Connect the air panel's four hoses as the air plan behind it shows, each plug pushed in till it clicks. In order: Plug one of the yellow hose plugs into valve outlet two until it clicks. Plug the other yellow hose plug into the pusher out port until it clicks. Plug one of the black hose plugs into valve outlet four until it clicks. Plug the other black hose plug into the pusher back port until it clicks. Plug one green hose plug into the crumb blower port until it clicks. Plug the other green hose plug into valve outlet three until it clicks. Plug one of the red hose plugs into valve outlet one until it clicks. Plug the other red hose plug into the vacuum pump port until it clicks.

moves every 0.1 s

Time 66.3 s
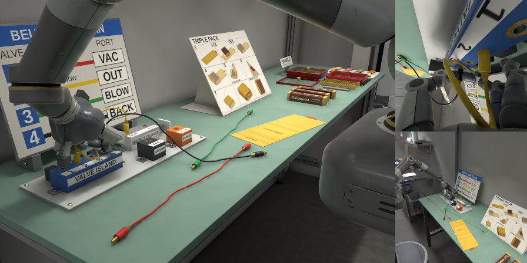C519 R443583462520569570403503525006t500483659i530595676m500512661r470595676e492478364

R501499502501501501500t500497500m500502500
R502499504t500496500m500504500
R501498505500500501500t500495500i500502499m500506500r500502499
R501498506i500515492m500508499r500515492
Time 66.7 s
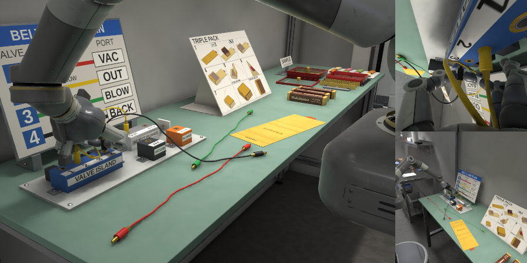C519 R444583464520568570403502526012t500480659i530595676m500515661r470595676e492478365

R501498505500499502500t500498499i500520489m500505499r500517491
Rt500500499i500520488r500516490
Ri500516489m500499500r500515489
Ri500511492m500499500r500513490
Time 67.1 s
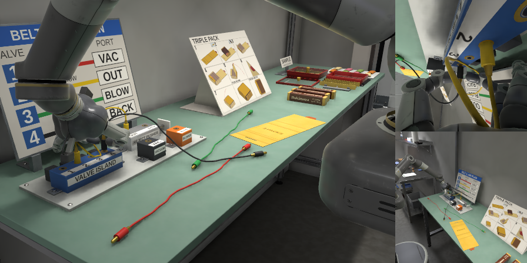C519 R444583465518569570403500525019t500478658i530617663m500520660r470614665e493477365

Ri500507494r500510492
Rt500504500i500503497m500496500r500505495
Rt500505500m500495500
Rm500495500
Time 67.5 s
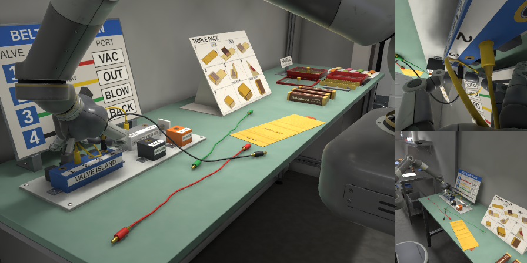C519 R444583465518569570403500525013t500480658i530621660m500517660r470623657e493477365

Rt500499500m500495500
Rt500502498i500503497m500494497
Rt500511494i500500499m500482489r500498502
Rt500519488i500496503m500472480r500495504
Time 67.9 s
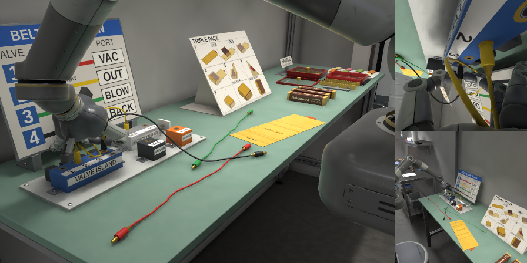C519 R444583465518569570403500525009t500481657i530620661m500513659r470624657e493477365

Rt500520487i500494505m500470478r500493506
R500500500t500520488i500494504r500492506
R500503500i500496503m500470479r500492506
R500506500i500496503r500492505
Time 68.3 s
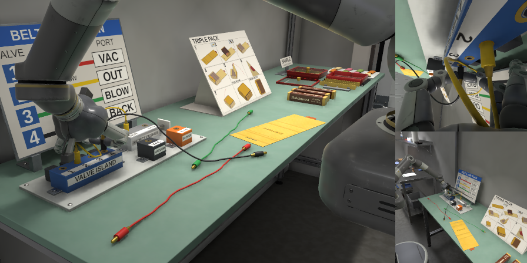C519 R444583465518568571403500525007t500483657i530611668m500513659r470615664e492478365

R500509500i500494504r500492505
R500512500i500497502r500493505
R500513499
R500514499i500499500r500494504
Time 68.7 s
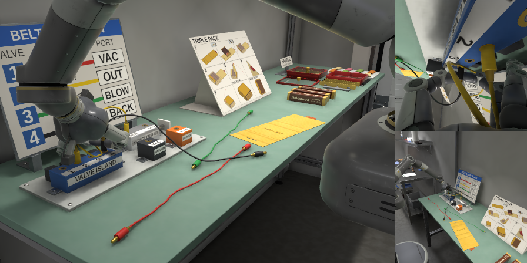C519 R444584465518568571403500525007t500483656i530607671m500513659r470607669e492479365

R500511500r500492504
R500512500i500498501r500492504
Ri500495503r500494504
hold
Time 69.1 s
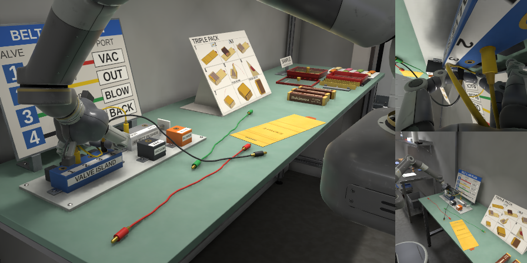C519 R444585465518568571403500525007t500483656i530605672m500513658r470599674e492479365

Rr500495503
hold
R499511499
R499508499
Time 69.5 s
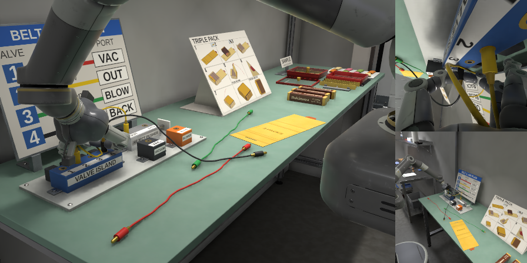C519 R444585465518568571403500525007t500483656i530601674m500513659r470595676e492479365

R499504500
R499501500
R500499500
R500499500
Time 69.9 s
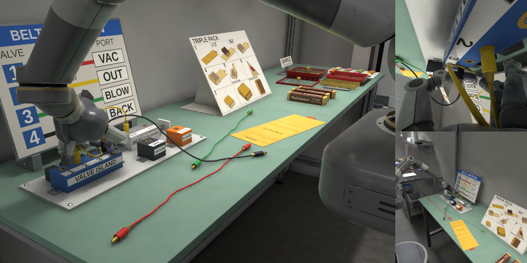C519 R444584465518569570403500525007t500483657i530601674m500513659r470595677e492478365

R500498500
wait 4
R500497500
hold
hold
R500498500r500500499
Rt500514492i500506496m500477485r500508496
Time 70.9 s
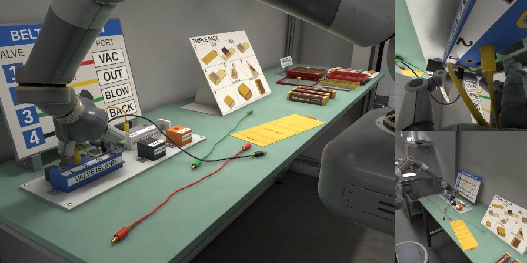C519 R444584465518568571403500525007t500483657i530601674m500513659r470594677e492478365

R500499500t500502498i500516489m500494496r500519489
Rt500494501i500517488m500507500r500522487
Rt500493501i500515489m500509500
Rt500493501i500511491m500509500r500513491
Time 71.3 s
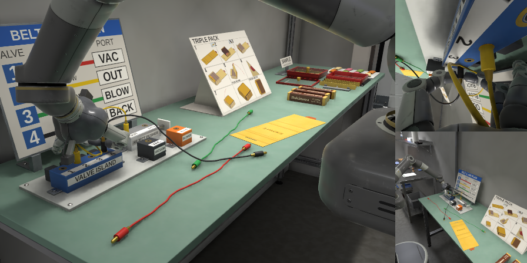C519 R444584465518568571403500525015t500479658i530617663m500518659r470615665e492478365

Rm500505501r500510493
Rt500498500
Rm500499500
Rt500501500m500499500r500501499
R500501500
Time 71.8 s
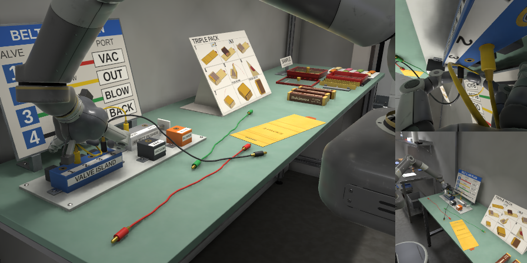C519 R444584465518569571403500525023t500475658i530624657m500522660r470623658e492478365

R500502500
Rr500502498
hold
R501500500
hold
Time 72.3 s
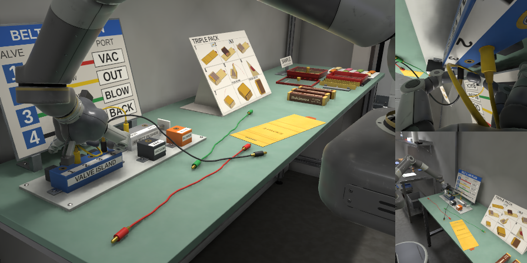C519 R444584465518569570403500525022t500476658i530624657m500522660r470623659e492478365

R500496497
R500488492
R504479485
R512472479
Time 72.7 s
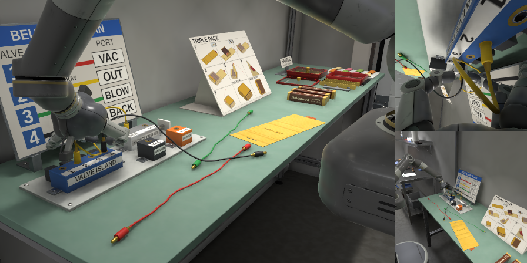C519 R445579461518569570403500525022t500476658i530624657m500522660r470623659e494474362

R522467475
R533465473
R539465472500502499500e533463474
R541465472500505500500e534465478
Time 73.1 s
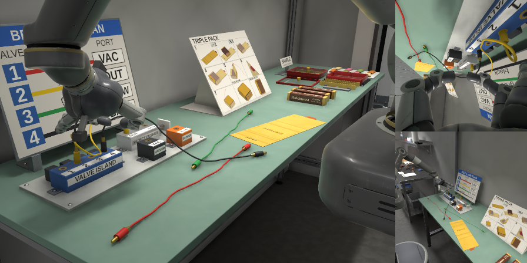C519 R458564450518569570403500525022t500476658i530624657m500522660r470623659e507458352

R543468478499508500500e533468485
R548475489499511500500e528474493
R551484502500514501500
R551494515500515501500
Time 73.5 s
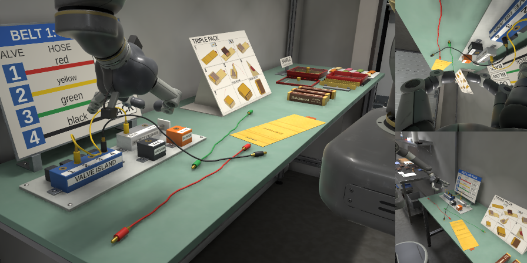C519 R478553444526570566408498538022t500476658i530624657m500522660r470623659e520445348

R550501523499516501500
R548504528499517501500
R546506530500517502500
R545508530500516502500
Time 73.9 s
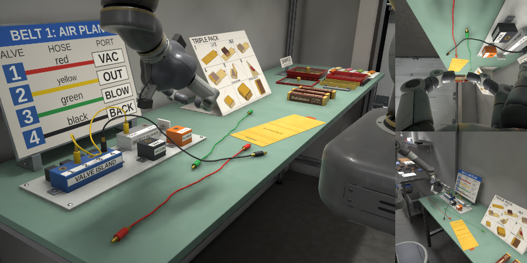C519 R500555455539572558420496560022t500476658i530624657m500522660r470623659e520443355

R544509530500516502500
R545510531500516502500
R544511531501516503500
R544512531501515503500
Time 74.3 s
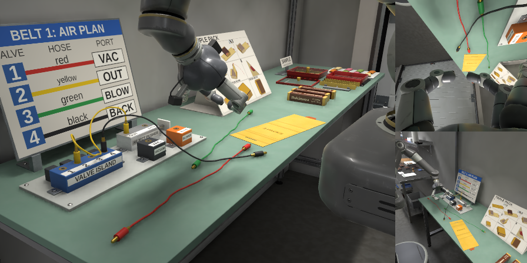C519 R520559468550573547437493577022t500476658i530624657m500522660r470623659e515445366

R544516530501514503500
R542523529501514502500
R535529525500512502500
R524534518500509502500
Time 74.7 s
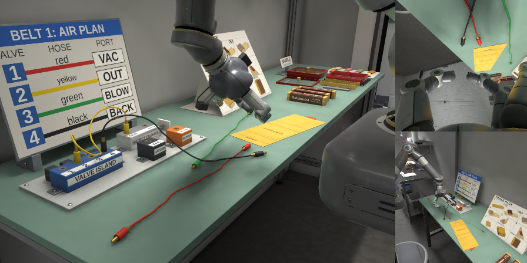C519 R538569480556574536455491589022t500476658i530624657m500522660r470623659e509452383

R514534511501506502500
R506529506501504501500
R501521503
R500514502
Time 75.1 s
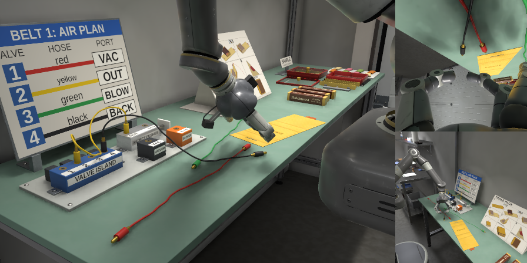C519 R542582484558574533462489592022t500476658i530624657m500522660r470623659e503461391

R501508501
R500504500
R500503500
R500501500
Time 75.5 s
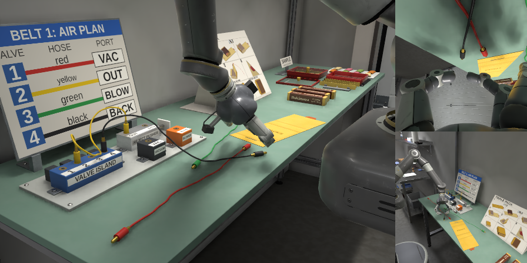C519 R542585484558575533462489592022t500476658i530624657m500522660r470623659e502463392

hold
hold
hold
hold
R500504501
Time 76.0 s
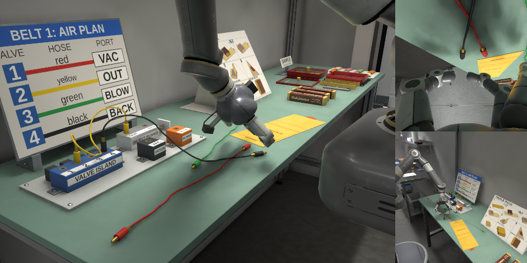C519 R542585484558575533462489592022t500476658i530624657m500522660r470623659e502462392

R500509502
R499513503
R499515503
R499516503
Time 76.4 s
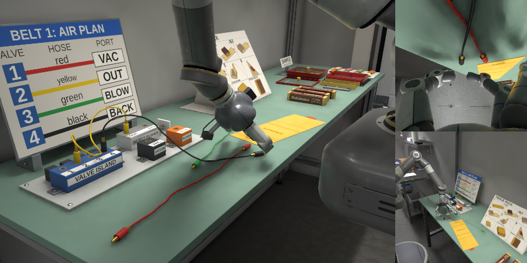C519 R542590485558575533462489592022t500476658i530624657m500522660r470623659e500467395

R499516503
R500514502500500501500
R500510501
R500507501
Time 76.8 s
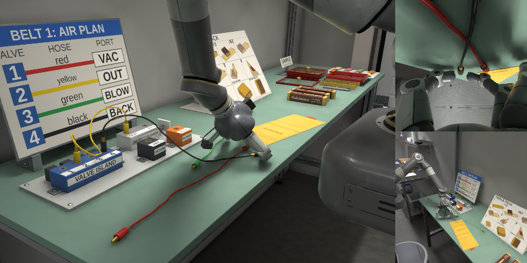C519 R541596486558575533462489592022t500476658i530624657m500522660r470623659e498471397

R500505501
hold
hold
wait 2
Rt500505500m500495500r500502498
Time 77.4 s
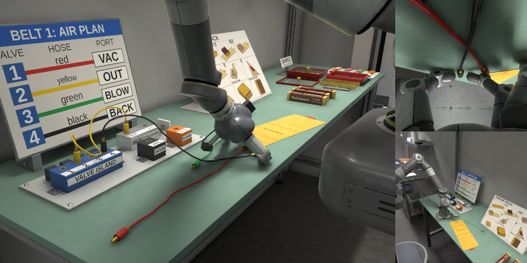C519 R541598486557575533462489592022t500476658i530624657m500522660r470623659e498472398

hold
Rm500495500
Rt500504500m500495500
Rm500495500
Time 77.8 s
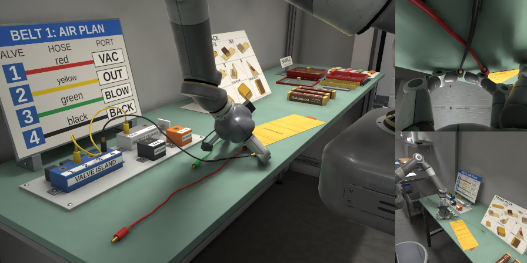C519 R541598486557575533462489592012t500481658i530624657m500516660r470622660e498472398

Rt500503500m500495500
Rt500504500m500495500
Rt500500499m500499500
Rt500505496i500497503m500490494r500501499
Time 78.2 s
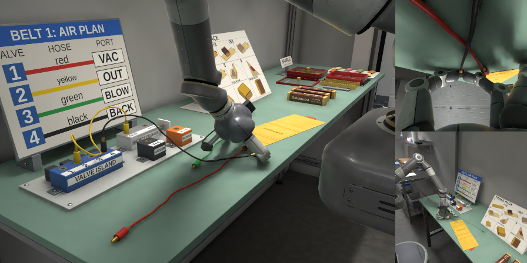C519 R541597486557575533462489592007t500483659i530624657m500513661r470622660e498472398

Rt500511492i500494505m500480486r500497502
Rt500517489i500493506m500473480r500494505
Rt500514491i500492506m500477484r500492506
Rt500515490i500492506m500475483r500494504
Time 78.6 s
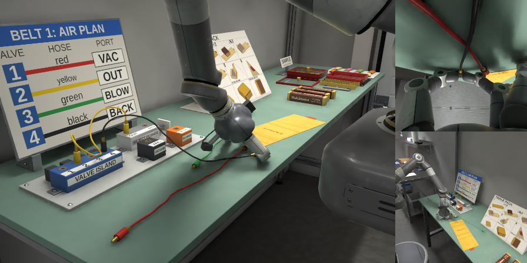C519 R541597486557575533462489592006t500483658i530620661m500512660r470614666e498472398

Rt500517488i500492506m500473480r500496503
R500501499t500519487i500492506m500470477r500499501
hold
Rt500521486i500492506m500469476
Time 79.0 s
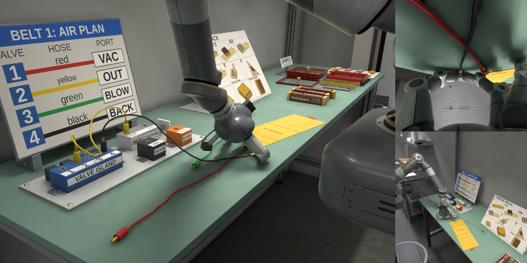C519 R541597486557575534462488592006t500483658i530618663m500512660r470608670e497472397

hold
R501496499
R501487498
R500477498498500500500i500492505m500468476r500499500
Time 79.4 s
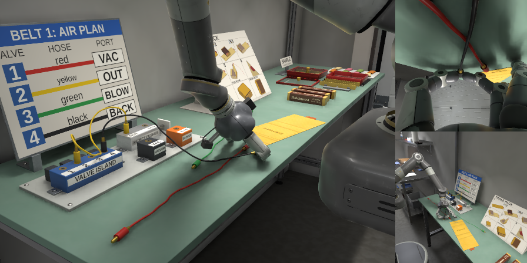C519 R541595486557575533462488592006t500483658i530612667m500513660r470609670e498470396

R498470499498501502500t500517489i500492505m500472481r500498501
R489470503496503507500t500514491i500492505m500477485r500497502
R476476508494504512500t500515490i500492505m500476484r500494503
R469482513493505515500t500517489i500492504m500473481r500496502
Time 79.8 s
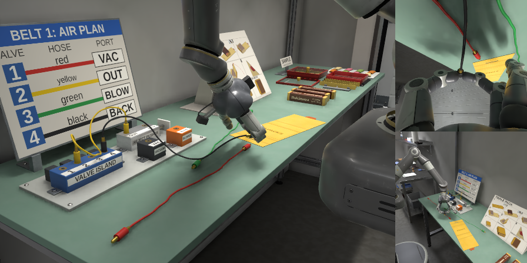C519 R536583487550582527466489593006t500483659i530603673m500512661r470605672e508456399

R468486514493506517500t500519487i500494503m500471478r500499500
R469488513493506518500t500521486i500496502m500468476r500498501
R470489512493506519500i500496502r500496502
R471490512494507520500i500497501
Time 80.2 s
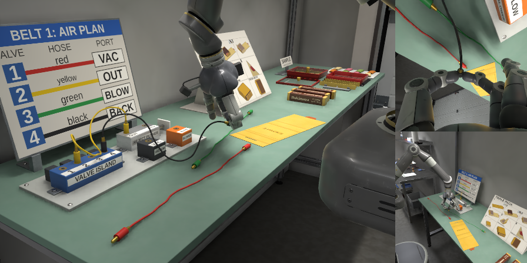C519 R522578492529595515477492597006t500483659i530597676m500512661r470601674e521447410

R472491512494507521500
R472491512495507521500
R473492511496507521500t500521485r500498501
R473492510496507522500
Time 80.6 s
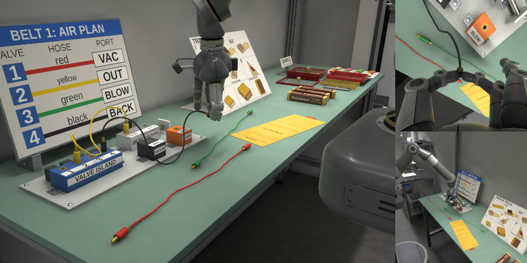C519 R509574497501600506489494599005t500483659i530594676m500512661r470599675e533443419

R474492511497507522500
R474493511498507522500
R473494510498507522500
R473495510499508522500e521501516
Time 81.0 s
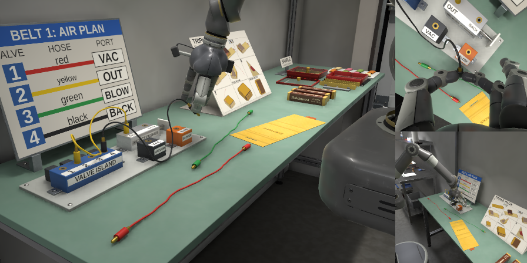C519 R497571501470595504501496600005t500483659i530594676m500512661r470597676e543442426

R473495510499508522500
R471496510500507521500
R470496511501508521500
R468498511502508520500
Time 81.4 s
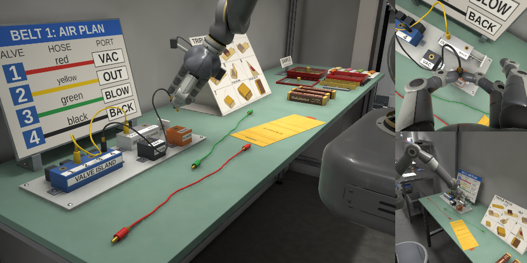C519 R483568506444582509513498599005t500483659i530594676m500512661r470597676e551444433

R467499512502508520500
R468502512502507518500
R471505511502506515500
R476508509502504511500
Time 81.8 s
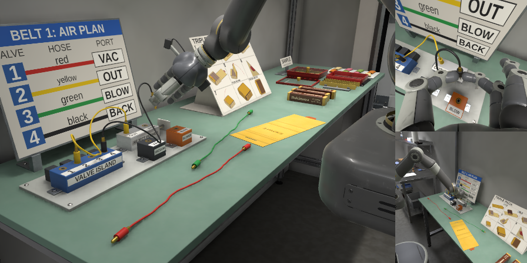C519 R469568511427566517523500597005t500483659i530595676m500512661r470597676e556450442

R481511506501503506500
R488511504
R494510502
R498506500t500520486i500499500m500471479r500499500
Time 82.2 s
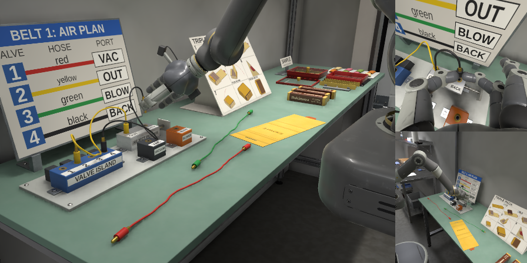C519 R464573513424562520525500597005t500483659i530595676m500512661r470597676e555456447

R500504499500500501500t500517488i500496502m500476483r500497501
R500502500t500514490i500493503m500481487r500495502
Rt500511493i500496502m500485491r500495502
Ri500500499r500497501
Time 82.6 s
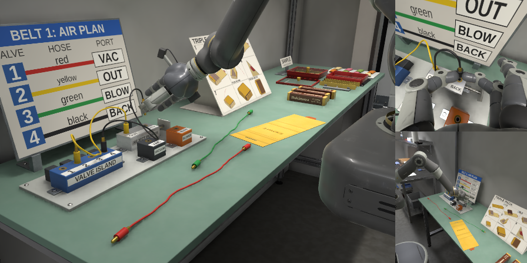C519 R463574513423561520525500597006t500483659i530589679m500512661r470593677e555457447

Ri500503499
Ri500504498r500502499
hold
R500502499500500501500
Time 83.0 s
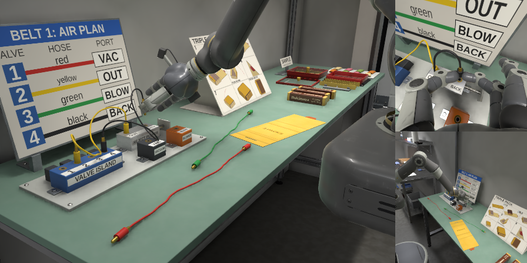C519 R463574513423561520525500597006t500483659i530593677m500512661r470593677e555457447

R500505499500500503500
R501509499499501504500
R501512500499501504500
R500512500500500503500
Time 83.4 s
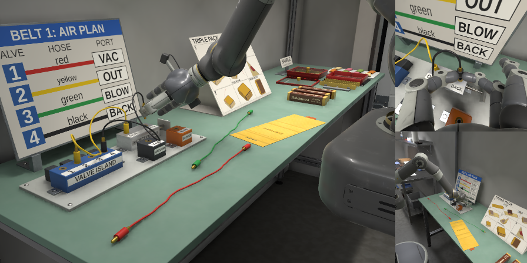C519 R464577513421558520526502597006t500483659i530593677m500512661r470593677e556460450

R500511500
R500509500
R500507500
R500506499
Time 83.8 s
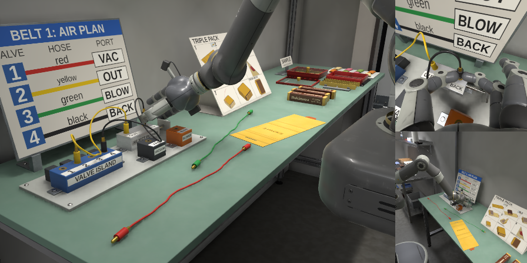C519 R463581513420556520525502597006t500483659i530593677m500512661r470593677e556463453

R501506499
R501505500
Rt500513492i500501500m500481488r500501499
Rt500515490m500478485
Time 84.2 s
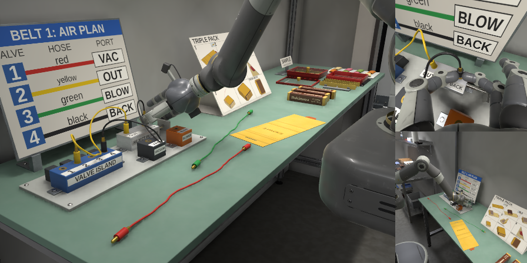C519 R463583513420556520525502597006t500483659i530593676m500512661r470594677e556464453

Rt500517489i500501500m500475483
Rt500518487m500473480
R500504499t500521485m500469476
R500506500
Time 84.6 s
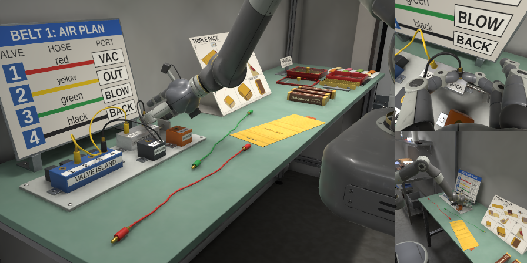C519 R463583513420556520525502597006t500483659i530595676m500512661r470594676e556464453

R500507500
R500506500499500500500
R501506499
hold
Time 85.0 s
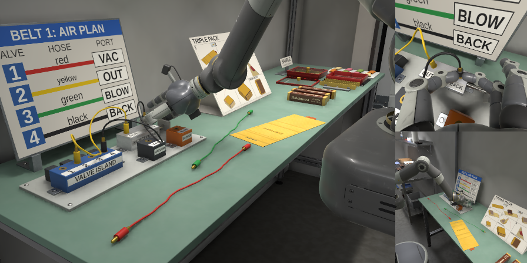C519 R464584513419556520525503597006t500483659i530595676m500512661r470594676e556465454

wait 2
R500503500t500511493m500483490
R500500500500500500500t500499500m500499500
R499499500500500499500t500498500m500501500
R498499500500500498500t500497500m500503500
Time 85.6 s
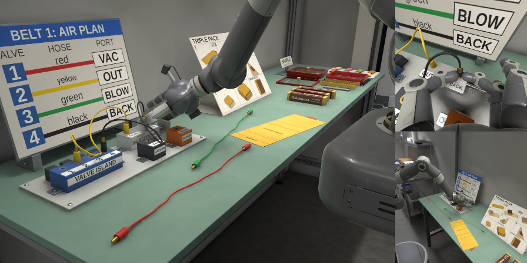C519 R463584513420557520526503597007t500482659i530595676m500512661r470594676e555465454

R496499500500500495500t500496500m500505500
R495498501500500493500t500495500i500509496m500508500r500509496
R495497501500500493500t500497499i500517491m500506499r500516492
R496498501500500494500i500520488m500503499r500521488
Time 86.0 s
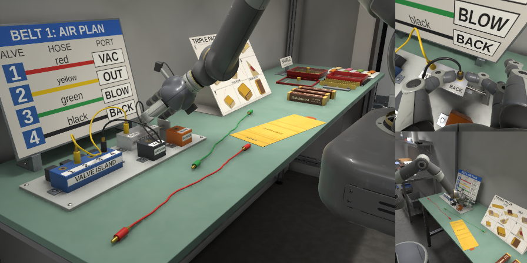C519 R461583513425564519525500597018t500478659i530606671m500519660r470605671e552462451

R498499500500500496500t500500499i500519487r500519488
R500500501i500514490r500514489
R500500500i500509492r500509493
hold
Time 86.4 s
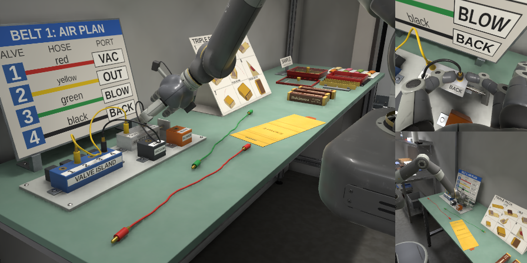C519 R461583513427566519526500597018t500478658i530621660m500519660r470621661e550462450

Rt500504500i500503497m500496500r500505496
Rt500505500m500495500
Rt500505500m500495500
Rt500504500m500495500
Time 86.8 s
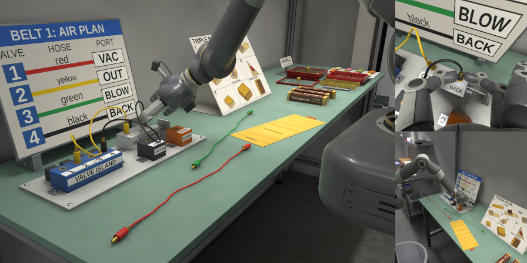C519 R461583513427566519526500597011t500482658i530621660m500516660r470625657e550462450

Rt500502498i500503497m500494497r500499501
Rt500510494i500500499m500482489r500496504
Rt500518489i500496503m500471480r500493506
Rt500520488i500494505m500469478r500491507
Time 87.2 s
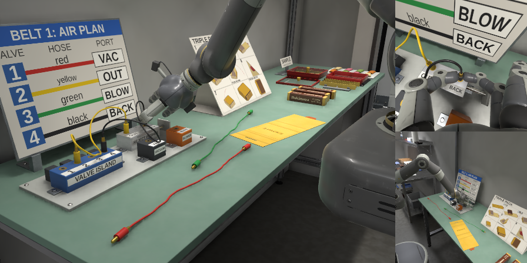C519 R461583513427566519526500597007t500483657i530615665m500513659r470619662e550462450

R500500500t500519488i500495504r500490507
R500503500t500519488i500496503r500493505
R500506500i500496502m500469478
R500509500i500496502r500501499
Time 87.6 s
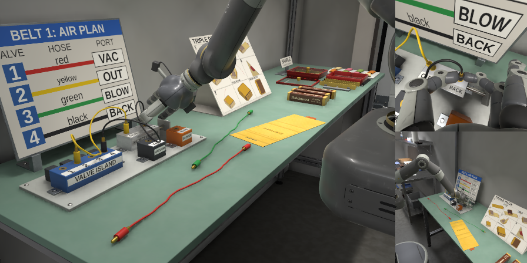C519 R461583513427565520525500597007t500484657i530609670m500514659r470606672e550462450

R500512500
R501514500i500494504r500503498
R501515500i500492505
hold
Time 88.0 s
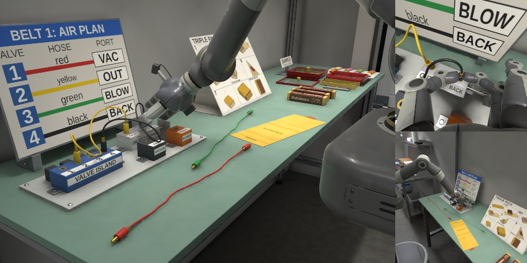C519 R461585513427565520526500597007t500484657i530603673m500514659r470605672e550463451

R501511500i500498501
Ri500499500r500503498
hold
Ri500498501
Ri500497501
hold
R501508500
R501504500i500497501
